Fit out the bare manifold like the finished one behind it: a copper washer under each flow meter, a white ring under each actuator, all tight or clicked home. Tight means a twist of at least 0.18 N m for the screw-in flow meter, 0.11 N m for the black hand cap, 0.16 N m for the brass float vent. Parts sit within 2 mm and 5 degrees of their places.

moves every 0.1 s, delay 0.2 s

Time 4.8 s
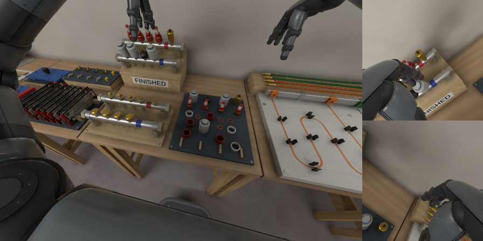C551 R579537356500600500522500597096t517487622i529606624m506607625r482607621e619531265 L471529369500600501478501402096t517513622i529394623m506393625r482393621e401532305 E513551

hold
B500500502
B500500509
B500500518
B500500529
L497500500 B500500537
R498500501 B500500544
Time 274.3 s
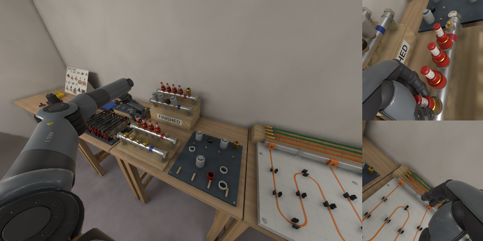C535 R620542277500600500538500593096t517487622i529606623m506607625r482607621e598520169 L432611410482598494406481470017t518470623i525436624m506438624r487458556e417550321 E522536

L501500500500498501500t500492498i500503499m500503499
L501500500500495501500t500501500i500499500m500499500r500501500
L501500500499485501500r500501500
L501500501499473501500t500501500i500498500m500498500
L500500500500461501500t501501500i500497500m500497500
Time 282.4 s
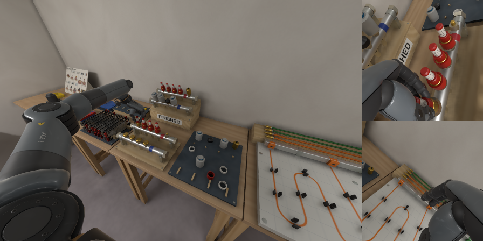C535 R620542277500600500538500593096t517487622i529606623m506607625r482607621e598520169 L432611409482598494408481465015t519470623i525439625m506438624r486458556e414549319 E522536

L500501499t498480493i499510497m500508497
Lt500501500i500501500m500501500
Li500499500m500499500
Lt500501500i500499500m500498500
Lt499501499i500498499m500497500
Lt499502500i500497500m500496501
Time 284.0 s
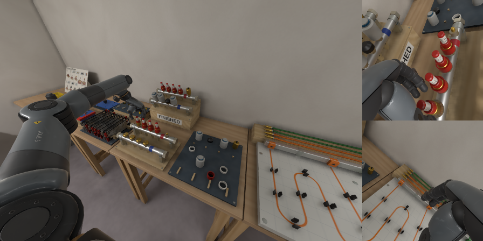C535 R620542277500600500538500593096t517487622i529606623m506607625r482607621e598520169 L433604408482598494408481466042t517482623i526423625m506424625r487460566e413547318 E522536

L533480475e482484482
L539486471500501498500e485486483
L542493469500501497500e487490485
L543498469500500497500e489492486
L543501469500500498500
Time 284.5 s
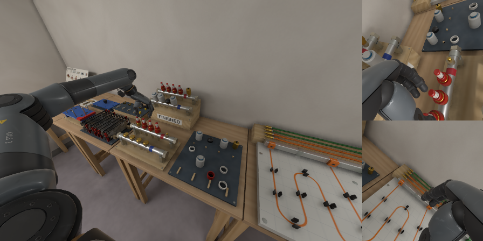C535 R620542277500600500538500593096t517487622i529606623m506607625r482607621e598520169 L450593396485599495407484466043t517483623i526423625m506424625r487460567e405539311 E522536

L543503468500501498500
L543505468501501497500
L542507469
L542508469500500498500
L542509469500500497500
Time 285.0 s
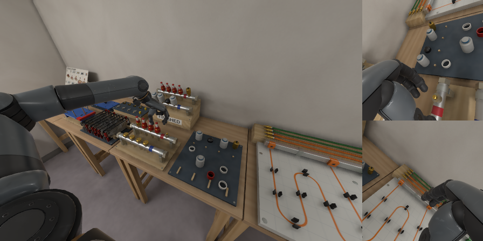C535 R620542277500600500538500593096t517487622i529606623m506607625r482607621e598520169 L474594378488599497407488467043t517483623i526423625m506424625r487460567e401536305 E522536

L542511470501501497500
L542512469501501498500e506503508
L541513469501501498500e509502510
L541513470500500497500
L541514470500500497500
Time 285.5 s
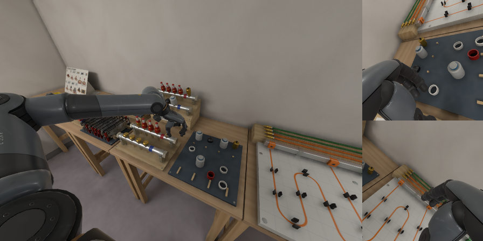C535 R620542277500600500538500593096t517487622i529606623m506607625r482607621e598520169 L497600361492600498406492467043t517483623i526423625m506424625r487460567e403538307 E522536

L541516470501501498500
L540518470501501498500
L540518470501500497500
L537519472
L534519474501501498500
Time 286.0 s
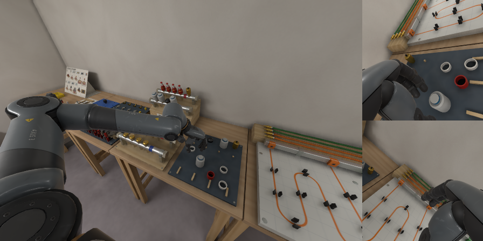C535 R620542277500600500538500593096t517487622i529606623m506607625r482607621e598520169 L520608345496600499405496468043t517483623i526423625m506423625r487460567e411543316 E522536

L529518479501501497500e521518513
L523517483
L514515489
L507513494500500499500
L503506498
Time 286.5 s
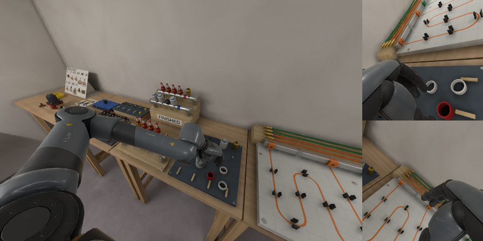C535 R620543277500600500538500593096t517487622i529606623m506607625r482607621e598520169 L536619332500600500405500469043t517483623i526423625m506423625r487460567e423555324 E522536

hold
hold
hold
L500505500
L501512501
L501519502
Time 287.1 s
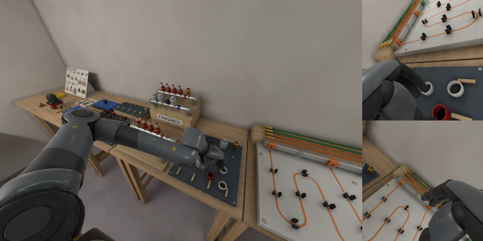C535 R620543277500600500538500593096t517487622i529606623m506607625r482607621e598520169 L538622332500600500405500469043t517483623i526423625m506423625r487460567e425558325 E522536

L500523502
L500525501
L499525500
L500520499
L500514500
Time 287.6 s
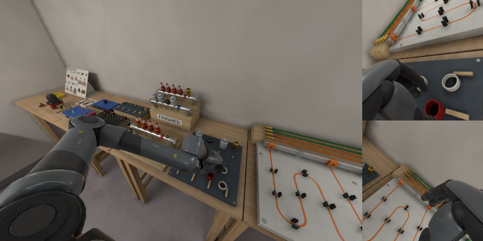C535 R620543277500600500538500593096t517487622i529606623m506607625r482607621e598520169 L538632332500600500405500469043t517483623i526423625m506423625r487460567e426564325 E522536

L500507500
L500502500
hold
hold
Lt500497500i500503500m500503500
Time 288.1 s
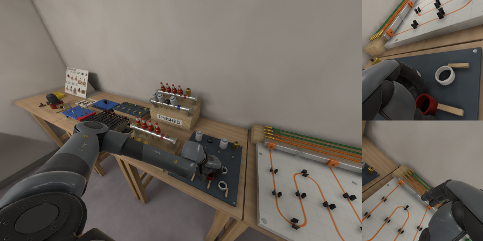C535 R620543277500600500538500593096t517487622i529606623m506607625r482607621e598520169 L538639332500600500405501469043t517483623i526423625m506423625r487460567e427569324 E522536

Lt500495500i500505500m500505500
Lt500495500m500505500
Lt500496500i500505500m500505500
Lt500496500i500505500m500505500
Li500505500m500505500
Lt500501500i500502500m500501500
Lt501495499i500502499m500502499r500500499
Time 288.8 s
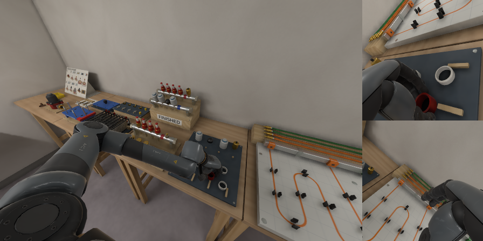C535 R620543277500600500538500593096t517487622i529606623m506607625r482607621e598520169 L538639332500600500405501469030t517477624i526430625m506430625r487460567e427569324 E522536

Lt501489498i500504499m500504498r500500497
Lt501484497i500506499m500506498
L500499500t501486497m500506498r500500497
L500493500t501486497i499508499m500508498r500500497
L499486501i499508498r500500497
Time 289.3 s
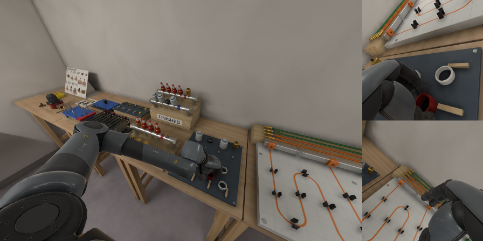C535 R620543277500600500538500593096t517487622i529606623m506607625r482607621e598520169 L538639332500600500405501469028t517476623i525432625m506432624r487460564e427569324 E522536

L494480504500499500500r500500497e494482501
L488474509500498500500r500500497
L480471515500495500500
L472470520500493500500r500499498
L466472524500492500500
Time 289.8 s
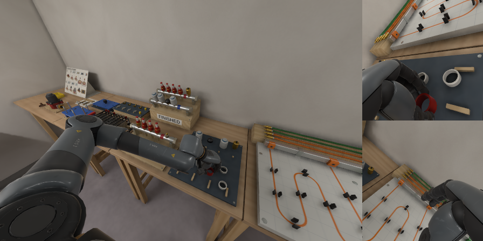C535 R620542277500600500538500593096t517487622i529606623m506607625r482607621e598520169 L535630334501600500405501467027t516476624i525432625m506432625r487460560e424561324 E522536

L463473527500492500500
L462476528500492500500r500499499
L462478528500492501500
L460479529500492501500
L460480529500492500500
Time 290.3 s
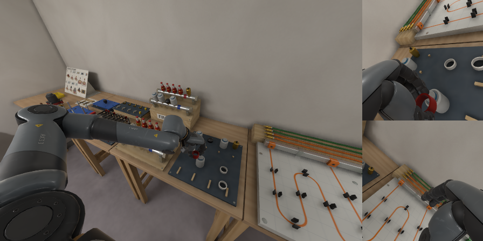C535 R620542277500600500538500593096t517487622i529606623m506607625r482607621e598520169 L517615348501600501411501454027t516476624i525432625m506432625r487458558e409548315 E522536

L460482529500491500500
L460483529500491500500
L459484530500492501500
L459485530499492501500
L459486530500492500500
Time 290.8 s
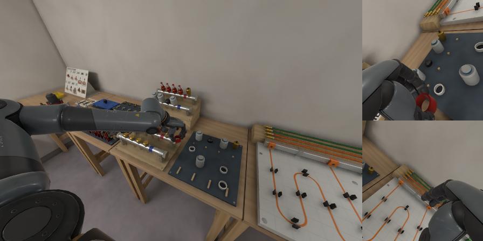C535 R620542277500600500538500593096t517487622i529606623m506607625r482607621e598520169 L495604364501600501420501440027t516476624i525432625m506432625r487458557e399539303 E522536

L458487530500492500500
L457488530500491501500
L458489530500491501500
L458490531500492500500
L458491530500492500500t502485496r500499499
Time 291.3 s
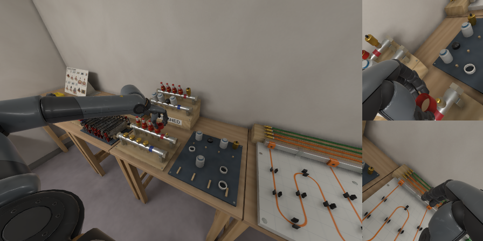C535 R620542277500600500538500593096t517487622i529606623m506607625r482607621e598520169 L472596380500600500430501428027t516476624i525432625m506432625r487458557e395535297 E522536

L458493530500492501500
L458495531500492501500e504499505
L460498530501492500500
L462500528501491500500
L468507522500492501500
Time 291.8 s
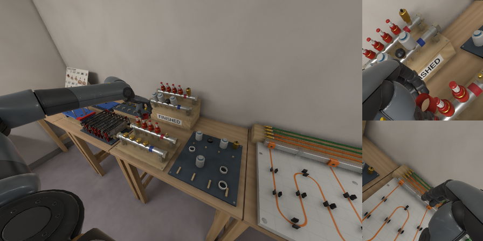C535 R620542277500600500538500593096t517487622i529606623m506607625r482607621e598520169 L448592397500600500442500418027t516475623i525432625m506432625r486457556e396535298 E522536

L475510517500493501500
L484513511500494500500
L493512506501496500500
L498507502
hold
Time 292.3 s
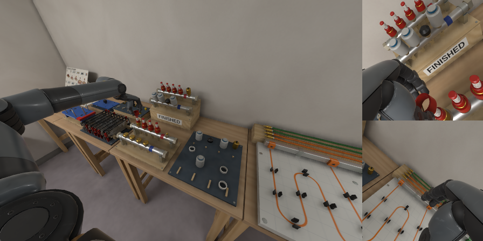C535 R620542277500600500538500593096t517487622i529606623m506607625r482607621e598520169 L433596408501600500454500411027t516475623i525432625m506432625r486457556e398537302 E522536

hold
L500503499t503483496i499509498m500509497
L501508499t504475492i499512496m500512495
L501512499i499513496m500513495
L501516499t503473492i499514496m500513495
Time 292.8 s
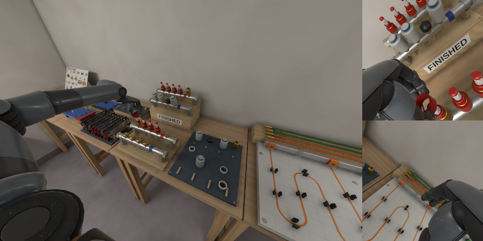C535 R620542277500600500538500593096t517487622i529606623m506607625r482607621e598520169 L432599409500600501456501410026t517475623i525432625m506432625r486457556e398538302 E522536

L500519500
L500521500
L500520500
L500518499
L500513500
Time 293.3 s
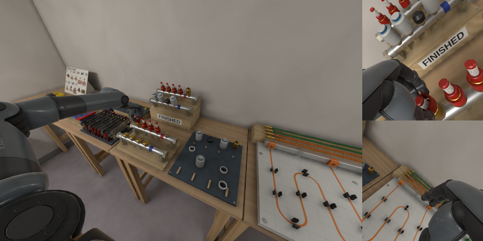C535 R620542277500600500538500593096t517487622i529606623m506607625r482607621e598520169 L432609409500600500456500410026t517475623i525432625m506433625r486457556e398540303 E522536

L500509500
L500504500
hold
hold
L499503500t504469489i499517495m500516494
